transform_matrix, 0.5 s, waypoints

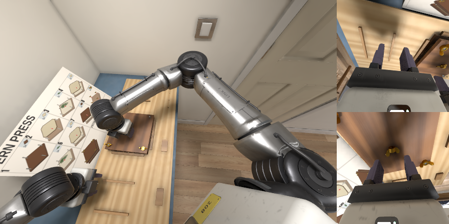R 462 2 115, 0 0 -100, -81 -59 0, 52. L 363 193 113, 0 0 -100, 71 -71 0, 40. Base. Camera 210 -42 604, 36 -31 -88, -65 -76 0
right matrix: 0.591 -0.806 -0.001 0.462 -0.806 -0.591 -0.003 0.002 0.001 0.003 -1.000 0.115; gripper: 0.052
left matrix: 0.706 0.708 -0.002 0.363 0.708 -0.706 -0.001 0.193 -0.002 -0.001 -1.000 0.113; gripper: 0.040
base: 0.000 0.000 0.000

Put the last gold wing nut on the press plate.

right matrix: 0.581 -0.814 -0.002 0.463 -0.814 -0.581 -0.003 0.002 0.001 0.003 -1.000 0.074
